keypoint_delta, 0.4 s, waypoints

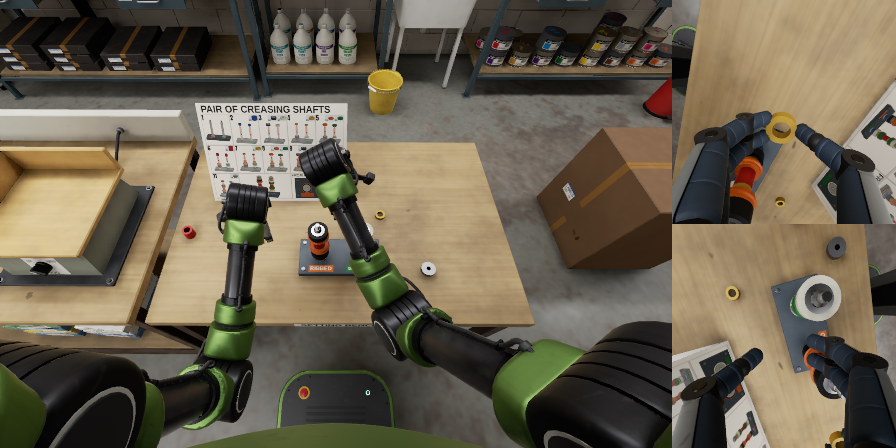R 25 647 456, 16 99 -5, -18 -3 -98, 48, tips 0 -32 145, 12 33 147, -12 33 146. L -198 697 408, -1 100 1, -34 -1 94, 24, tips 0 20 144, 12 -21 146, -12 -22 146. Base. Head 0 58. Camera 857, 0 85 52, 100 0 0

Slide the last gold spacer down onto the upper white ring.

R573541575480501502482503511t500500500i500498500m500498500 L591438495509501487493501513t500488495i500511497m500511496 B500500500
